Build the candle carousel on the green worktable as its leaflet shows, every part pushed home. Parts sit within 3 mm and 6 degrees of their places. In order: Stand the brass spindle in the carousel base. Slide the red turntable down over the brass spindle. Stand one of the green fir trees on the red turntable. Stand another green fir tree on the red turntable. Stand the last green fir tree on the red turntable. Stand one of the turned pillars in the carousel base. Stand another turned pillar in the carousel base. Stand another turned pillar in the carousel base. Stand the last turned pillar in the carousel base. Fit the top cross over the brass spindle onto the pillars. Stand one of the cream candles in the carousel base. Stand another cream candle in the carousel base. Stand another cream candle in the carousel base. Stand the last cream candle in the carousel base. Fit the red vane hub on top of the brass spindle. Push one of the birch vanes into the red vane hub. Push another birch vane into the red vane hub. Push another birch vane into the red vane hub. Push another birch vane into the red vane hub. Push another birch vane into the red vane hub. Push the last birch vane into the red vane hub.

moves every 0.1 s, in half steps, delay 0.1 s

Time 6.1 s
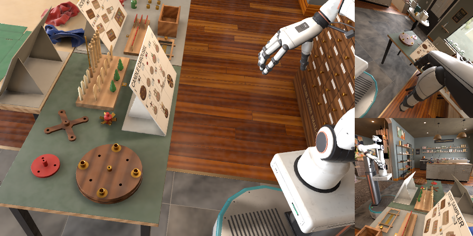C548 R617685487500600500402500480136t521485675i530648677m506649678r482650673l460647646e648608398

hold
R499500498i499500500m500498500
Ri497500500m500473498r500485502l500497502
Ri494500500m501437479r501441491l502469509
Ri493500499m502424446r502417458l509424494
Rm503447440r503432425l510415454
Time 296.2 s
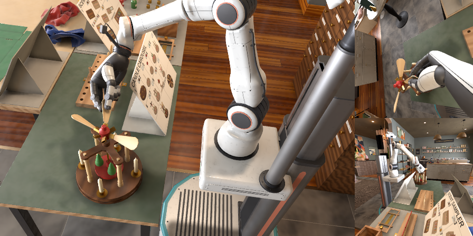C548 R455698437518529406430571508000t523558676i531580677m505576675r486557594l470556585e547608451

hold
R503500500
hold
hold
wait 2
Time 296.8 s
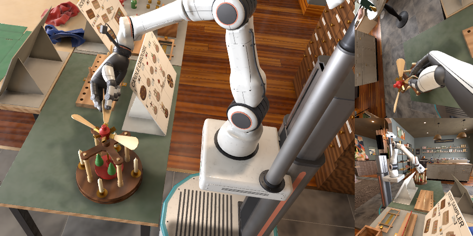C548 R455698437518529406430571508000t523558676i531580677m505576675r486557594l470556585e547608451

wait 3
R487502495499484498500
R473504490499470498500
R465504486499464498500
R468500483500466500500
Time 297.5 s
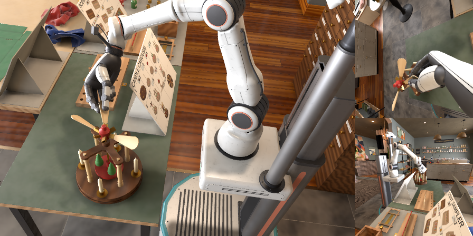C548 R452699436532529410430571498000t523558676i531580677m505576675r486557594l470556585e540611454

R472500478503466500500
R478498476504468502500
R489496481505480504500
R502492489506494505500
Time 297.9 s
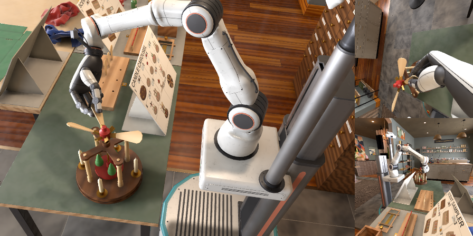C548 R447699432553531421432571483000t523558676i531580677m505576675r486557594l470556585e527619455

R509492491505502504500
R507496490
R504504492497500500500
R502508499492500496500
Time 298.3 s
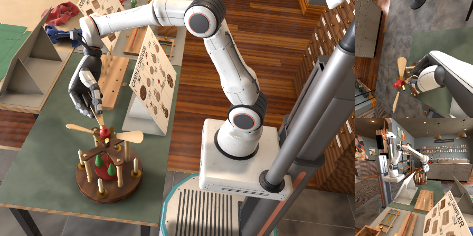C548 R448698430552534422431571484000t523558676i531580677m505576675r486557594l470556585e528617453

R501512504488500494500
R501510504487500495500
R501506502
hold
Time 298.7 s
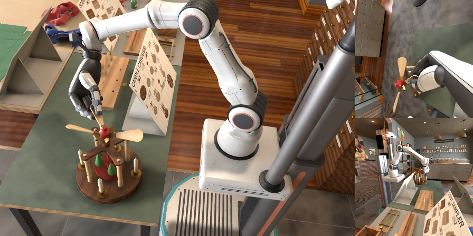C548 R447700431554526420434572478000t523558676i531580677m505576675r486557594l470556585e524620456

hold
Rt500504499
Rt500501500i500499500m500499500
Rt500499500i500501500m500501500
Ri500502500m500502500
Rt500499499i500503500m500503500
Rt500498500i500503500m500503500
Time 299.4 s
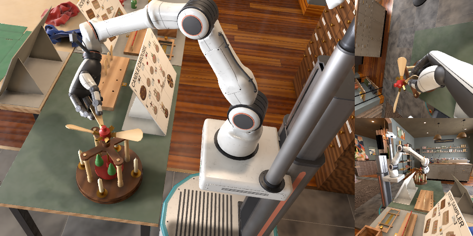C548 R447701431554525420434572478001t523556677i531581677m505576675r486557594l470556585e524621456

Rt499492500i500506500m500507501
Rt499489500i501508501m501510502
R503498500t499491500i502506501m502508502
Rt499495500i502501501m503504502
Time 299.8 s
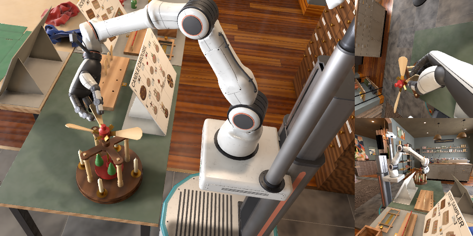C548 R447700430554525420434572478011t523551677i531586677m505582675r486557594l470556585e524621456

R501498502
R492494516i501499500m501501501
R480488537
R467484560501500502500
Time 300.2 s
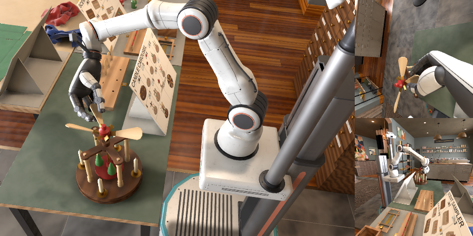C548 R447700432554525420434572478023t522544676i533589678m509588678r486557594l470556585e523621457

R462484574506500505500
R472492581515498514500
R486500584522496524500
R495506580526496526500
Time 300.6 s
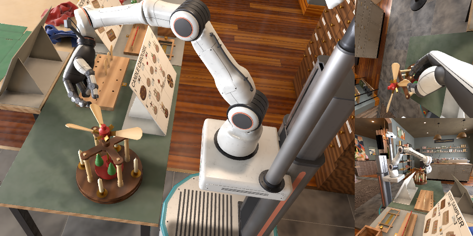C548 R439698447553533422430569482023t522544676i534589678m509589678r486557594l470556585e519627463

R497510578529496526500
R498514580529496526500
R500516583529494526500
R500518589529494523500
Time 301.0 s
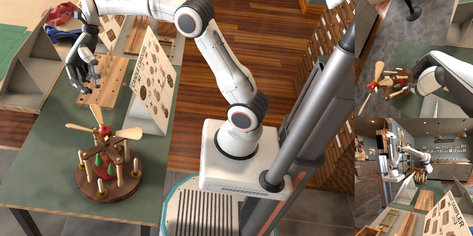C548 R437702465547557432418557492023t522544677i534589678m509589678r486557594l470556585e523625465

R499522594530494525500
R500526596529494523500
R501528595528494522500
R501530598530494521500
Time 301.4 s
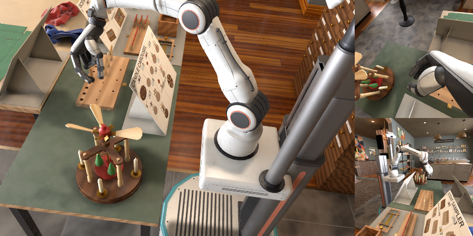C548 R436707484539574446411545498023t522544677i534589678m509589678r486557594l470556585e526624468

R501528595530494521500
R501528595530494521500
R503530596531494522500
R501532595531494522500
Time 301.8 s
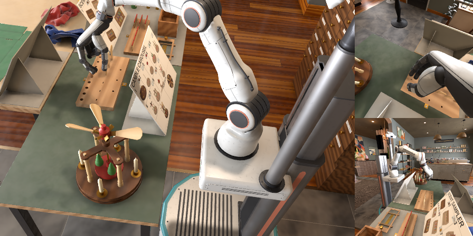C548 R435715509528590466405530501023t522544677i534589678m509589678r486557594l470556585e528625472

R500532593532494521500
R498530587532492521500
R499532584535492522500
R500536579534494520500
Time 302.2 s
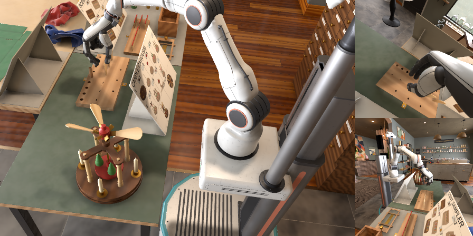C548 R434722528516598485401517501023t522544677i534589678m509589678r486557594l470556585e530626476

R501546573534494517500
R502564555527496513500
R506578533517498507500
R507572513
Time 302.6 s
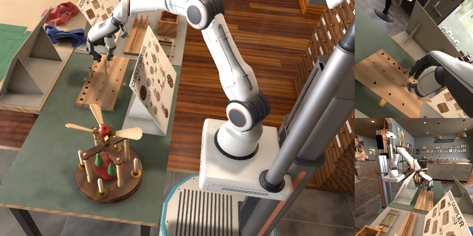C548 R433733547503599510400503498023t522544677i534589678m509589678r486557594l470556585e530628479

R503554500505500504500
R502528496504500502500
hold
hold
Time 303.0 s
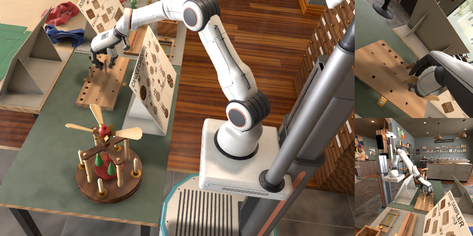C548 R433745549501599513400502498023t522544677i534589678m509589678r486557594l470556585e528631482

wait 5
R500498497
hold
hold
hold
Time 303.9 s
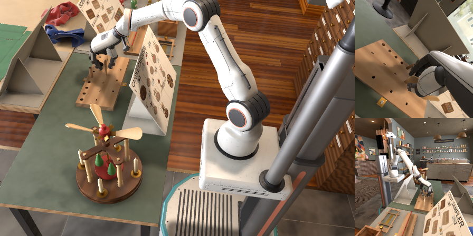C548 R433745549501599514400502498023t522544677i534589678m509589678r486557594l470556585e528631482

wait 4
R500496500498498501500
hold
hold
hold
Rt500505500i498497500m499496499
hold
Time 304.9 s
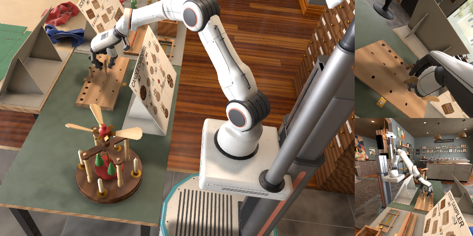C548 R433745549501599514400501497023t522544677i534589678m509589678r486557594l470556585e528631482

Rt500505500m499496499
Rt500506500i499497500m499496499
Rt501506499i499497500m499496499
Rt501507499i499497500m499496499
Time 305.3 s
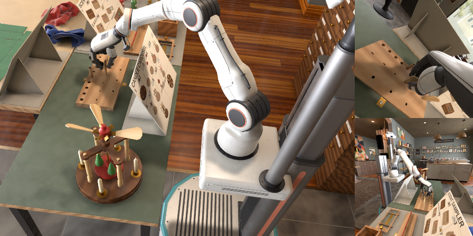C548 R433745549501599514400501497013t522550677i531586678m507584677r486557594l470556585e528631482

Rt501508499i499496499m499496499
Ri499495499m499496499
Ri500495499m500496499
Rt500505498i500495498m500496498
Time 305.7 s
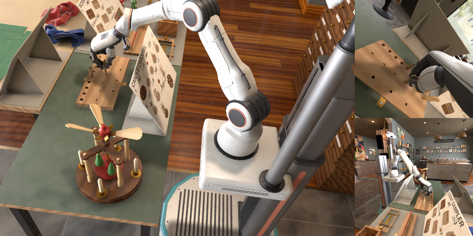C548 R433745549501599514400501497000t523558676i530581678m506579676r486557594l470556585e528631482

Rt500508497i500494498m500495498
Rt500509497i499494498
Rt500506498i499497499m501498499
R500492500t500504498i500498499
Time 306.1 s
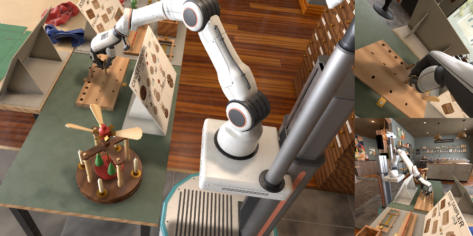C548 R433745549501599514400501497000t523558676i530579677m505577675r486557594l470556585e528631482

R500488500
R500484500m500498499
R500482497t500505499
R500482497
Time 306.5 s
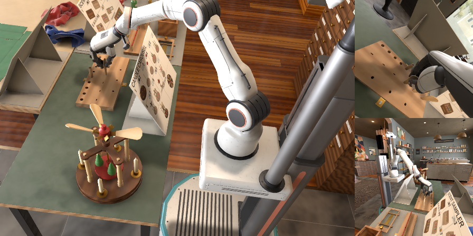C548 R432743550501599514400501497000t523558675i531580677m506577675r486557594l470556585e528631482

R502482499
R502478499
R502474499
hold
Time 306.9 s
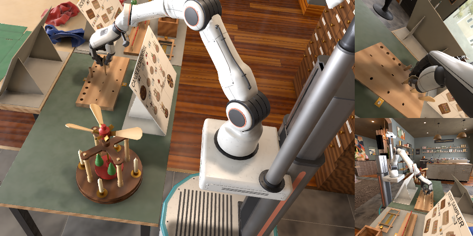C548 R432740550501599514400501497000t523558676i531580677m506577675r486557594l470556585e529630481

R502494499
hold
hold
R500480490502498499500
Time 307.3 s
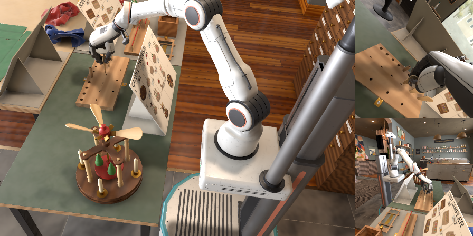C548 R432738550501599514400501497000t523558676i531580677m506577675r486557594l470556585e530629481

R495462479502492496500
R484460457503484493500
R477472437503476488500
R474478423506470484500
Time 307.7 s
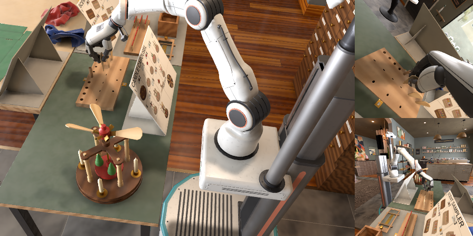C548 R430732543503599515401505488000t523558676i531580677m506577675r486557594l470556585e530627478

R475480417507468483500
R478484417507468483500
R480486416507468483500
R481490415507470483500
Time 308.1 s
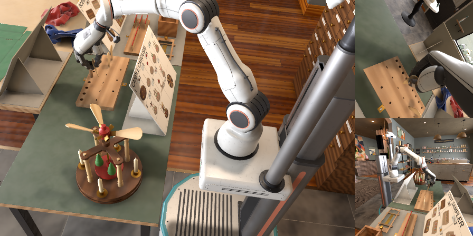C548 R425728526511597523408519466000t523558676i531580677m506577675r486557594l470556585e526626471

R481490415507470483500
R482488412507470483500
R483488411509470481500
R482488410509470481500
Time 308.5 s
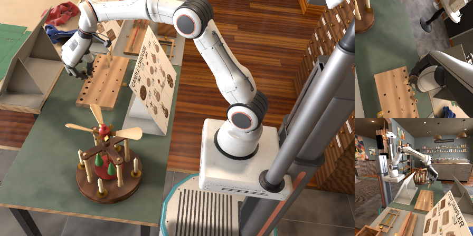C548 R421726508517593533421533448000t523558676i531580677m506577675r486557594l470556585e521626464

R481488405509470481500
R483490397509470481500
R482490392509472481500
R484490391510472483500
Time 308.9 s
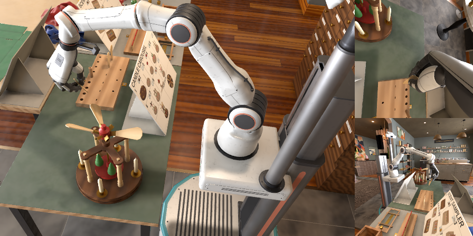C548 R417723488521587544441547435000t523558676i531580677m506577675r486557594l470556585e516627455

R487490392510474486500
R490490389510474486500
R491490391508476487500
R494494391508476487500
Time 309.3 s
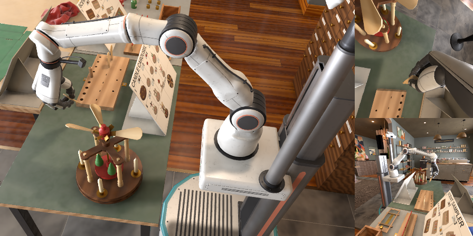C548 R414721465520581555461558429000t523558676i531580677m506577675r486557594l470556585e510630444

R498494391508476487500
R503492390507478490500
R506492392509478491500
R511490391509476491500
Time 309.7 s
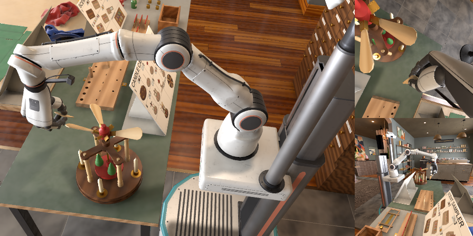C548 R413719441515576564479565427000t523558676i531580677m506577675r486557594l470556585e507633433

R515492394509476491500
R518490394510474493500
R523488395511474495500
R529486396513472493500
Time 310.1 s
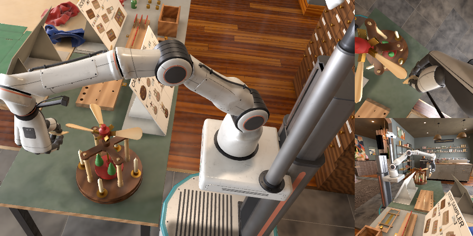C548 R415717418506570572496572430000t523558676i531580677m506577675r486557594l470556585e506635420

R533486398513472493500
R540484400514472492500
R547482405514470492500
R554482410517470493500
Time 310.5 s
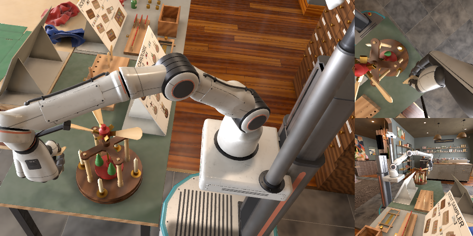C548 R422714396493562578515578440000t523558676i531580677m506577675r486557594l470556585e509636408

R560482418519470492500
R565482429520472490500
R567482440520472490500
R571482452522474489500
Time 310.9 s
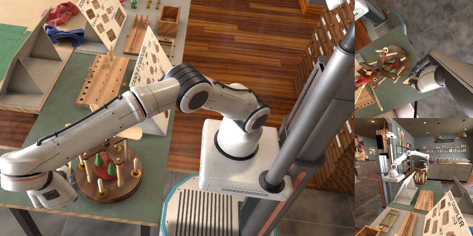C548 R434710379477551583532584457000t523558676i531580677m506577675r486557594l470556585e516635397

R574482462523476488500
R577484474524478485500
R579484483525480487500
R577482491527480486500
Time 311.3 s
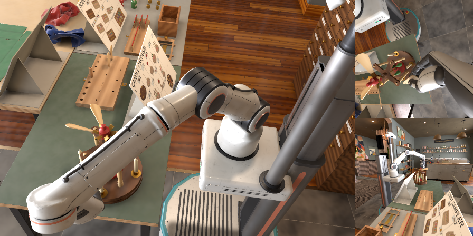C548 R447706371466541585544587476000t523558676i531580677m506577675r486557594l470556585e525632390

R576482500528482485500
R579482510530482486500
R576482520530484486500
R566482531528486487500
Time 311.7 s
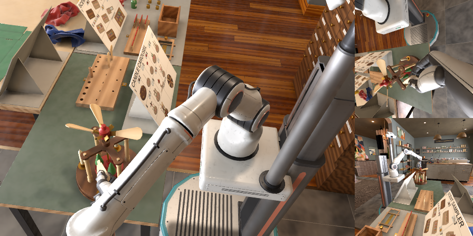C548 R463702370455527585554584502000t523558676i531580677m506577675r486557594l470556585e534628387

R553488543526490489500
R527498547517496493500
R500506544508500497500
R492506530
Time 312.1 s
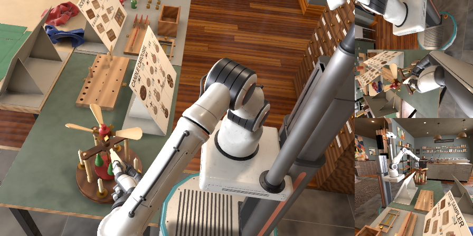C548 R473699379448516584559577523000t523558676i531580677m506577675r486557594l470556585e540623389

hold
hold
hold
hold
hold
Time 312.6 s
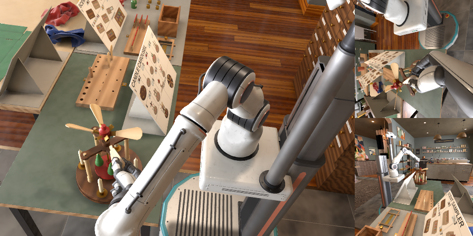C548 R472700381449515584560577523000t523558676i531580677m506577675r486557594l470556585e539622390

R501500504
R500500507
hold
hold
hold
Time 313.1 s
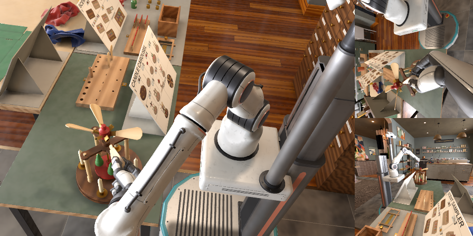C548 R472700382449515584560577522000t523558676i531580677m506577675r486557594l470556585e539622390

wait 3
R499496508502500499500
R494494516
R491494519502500496500
R493494517502500496500
R495498513
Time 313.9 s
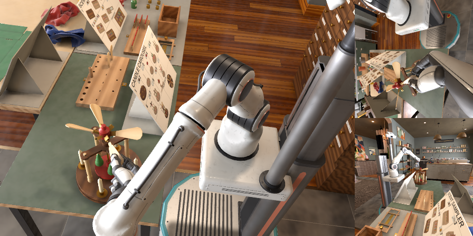C548 R471699384449515585561576523000t523558676i531580677m506577675r486557594l470556585e538622391

R498500511
R497500510
R497502510
R499504508
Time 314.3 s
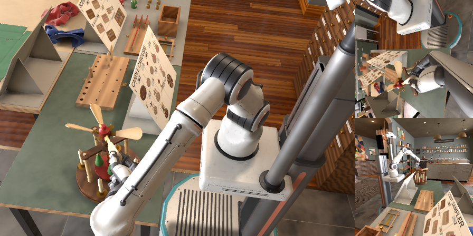C548 R470699387449515585562575524000t523558676i531580677m506577675r486557594l470556585e538622392

R501504504
R501504504499500498500
R501500504495500496500
R499488508485500493500
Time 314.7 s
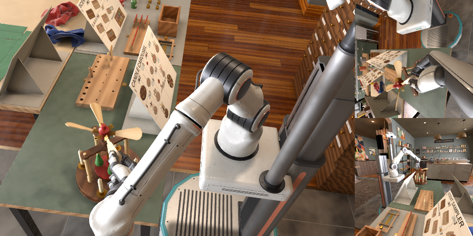C548 R469700387449515585562575524000t523558676i531580677m506577675r486557594l470556585e538622392

R497476512479500491500
R496476515477500492500
R495482513480500492500
R497488510489500495500
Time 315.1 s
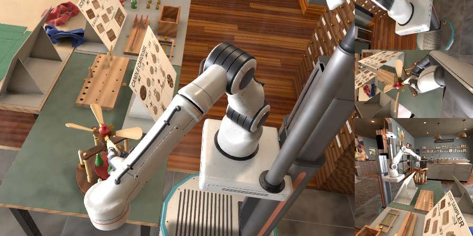C548 R468698389450529582566574514000t523558676i531580677m506577675r486557594l470556585e540617398

hold
R503498500500500500500
hold
R502498503
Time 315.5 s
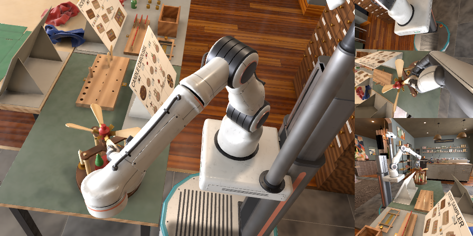C548 R468697390451534580568573511000t523558676i531580677m506577675r486557594l470556585e541616400

hold
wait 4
R511506509504488502500
R523512518506476505500
R530508521504470502500
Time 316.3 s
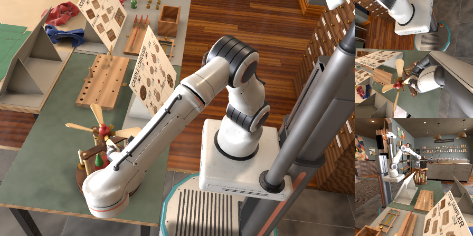C548 R468697390450534580568573512000t523558676i531580677m506577675r486557594l470556585e542615401

R530500521500468500500
R526496523499468498500
R526496526498470497500
R524496527498470497500
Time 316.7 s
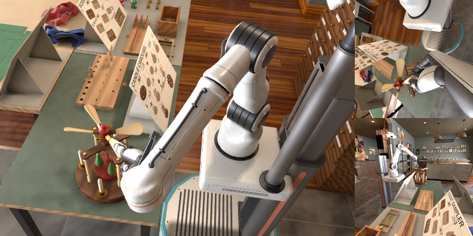C548 R473698394430530565560574531000t523558676i531580677m506577675r486557594l470556585e553608408

R523496528497470500500
R520496528499470498500
R517498530498470497500
R513498532498470497500
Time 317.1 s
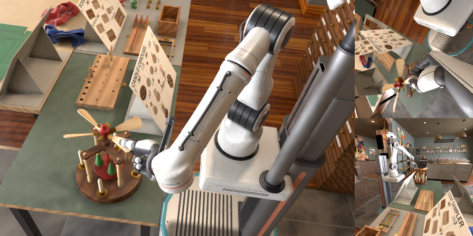C548 R477698399417531546552573544000t523558676i531580677m506577675r486557594l470556585e564603421

R509498533499472498500
R501496522498482494500
R493494510496494491500
R489494505
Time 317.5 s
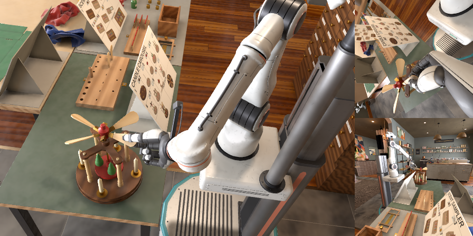C548 R478698404410534528544573552000t523558676i531580677m506577675r486557594l470556585e574602434

R492498506499502496500
R495504503501502502500
R497510502504502509500
R501512502507500513500
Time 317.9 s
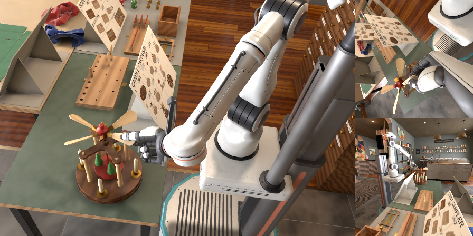C548 R477698405411537528546572551000t523558676i531580677m506577675r486557594l470556585e574602434

R506510501505500511500
R503506500503500508500
hold
R501500502
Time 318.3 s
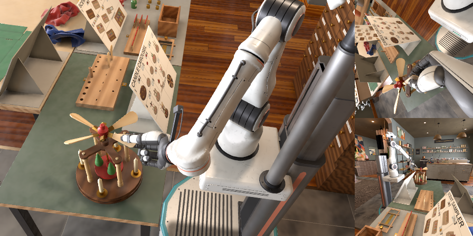C548 R477700404409528530540574554000t523558676i531580677m506577675r486557594l470556585e572602431

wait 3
R500500503
hold
hold
R500500503t500504499i500498499
Rt500501500i500499500m500499500
Rt500499500i500501500m500501500
Rt500499500i500502500m500502500
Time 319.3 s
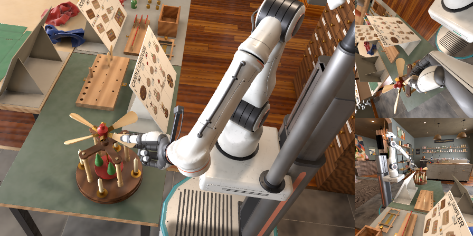C548 R477700404409528530540574554000t523558676i531580677m506577675r486557594l470556585e572602431

Rt500498500i500503500m500503500
Rt500498500i500503500m500503500
Rt500492500i500506500m500507501
Rt499490500i501506501m501508502
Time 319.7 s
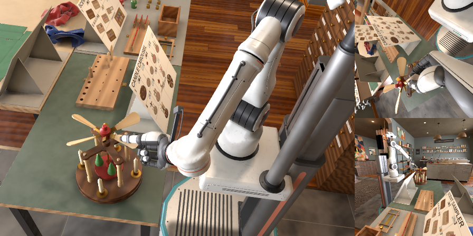C548 R477700404409528530540574554005t523555676i531583677m506580675r486557594l470556585e572602431

Rt499491500i502504501m502506502
hold
Ri502500500m501501501
Rt500499500
